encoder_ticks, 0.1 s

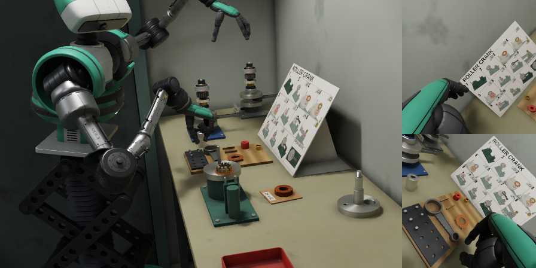R joints 41 36 -49 136 33 -87 33, 384 -20 117, 2 1 -100, 81 59 3, 6, tips 15 32 124, 16 62 126, 6 44 74, -10 40 66, -21 39 60. L joints 105 71 -60 112 82 -94 38, 480 294 384, 0 -1 -100, -100 1 0, 96, tips 15 12 123, 21 -106 124, 4 -106 125, -13 -107 122, -28 -104 102. Torso joints 228. Base. Camera 581 -1564 660, -12 94 -32, 99 10 -8
2515,2456,1491,3600,2429,1053,2429,6,15,32,124,16,62,126,6,44,74,-10,40,66,-21,39,60,3243,2856,1368,3319,2983,977,2476,96,15,12,123,21,-106,124,4,-106,125,-13,-107,122,-28,-104,102,228,0,0,2048

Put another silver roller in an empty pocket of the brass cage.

2499,2395,1401,3573,2347,1082,2428,6,15,33,124,16,62,125,6,44,74,-10,40,65,-21,39,60,3243,2857,1368,3319,2983,978,2476,96,15,12,123,21,-106,124,4,-106,125,-13,-107,122,-28,-104,102,228,0,0,2048
